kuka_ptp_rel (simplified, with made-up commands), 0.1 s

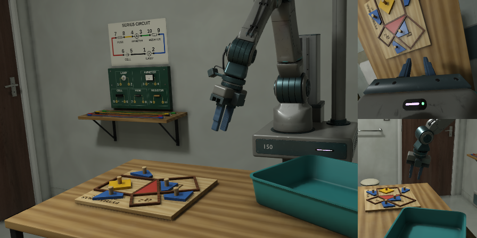R joints 2 16 -6 115 -22 42 -66, 511 -117 198, 11 -29 -95, -95 25 -19, 32. Torso joints 507. Base. Camera 1598 325 443, -87 -46 -18, -46 89 -6

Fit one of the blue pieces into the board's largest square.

PTP_REL {A1 1.03, A2 0.26, A3 0.15, A4 0.36, A5 -1.06, A6 -1.73, A7 -3.38}
